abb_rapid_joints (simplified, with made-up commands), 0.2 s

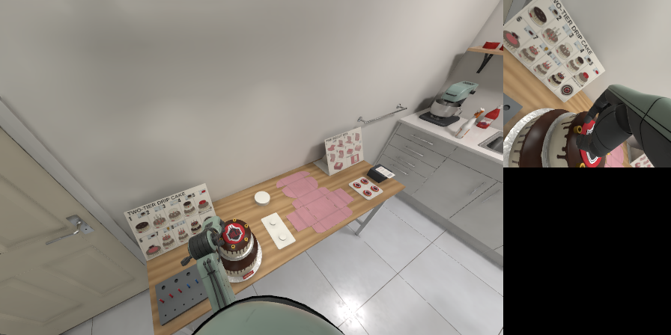R joints -42 -3 123 -20 -83 -4, 459 243 1047, 20 -28 -94, 82 58 0, 14, tips 19 33 149, 20 80 150, 8 52 90, -13 48 79. Torso joints 829. Base. Head 13 42. Camera 112 19 1816, 72 17 -67, 22 -97 0
MoveAbsJ [-42.1,-3.4,123.0,-20.1,-83.0,-4.1], v10, fine, tool0;
g_MoveTo 14.4;
Set_thumb [19.5,32.5,148.7];
Set_index [20.4,79.8,150.3];
Set_middle [8.1,52.2,89.5];
Set_ring [-13.3,48.4,79.4];
Set_torso [828.8];
Set_base [0.0,0.0,0.0];
Set_head [12.9,42.0];

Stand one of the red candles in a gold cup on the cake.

MoveAbsJ [-45.7,-2.8,125.0,-21.7,-86.6,-2.2], v150, fine, tool0;
Set_thumb [19.7,32.1,148.7];
Set_index [20.4,79.2,150.3];
Set_middle [8.0,52.3,89.5];
Set_ring [-13.3,48.4,78.6];
Set_base [-0.1,0.0,0.0];
Set_head [12.8,42.1];
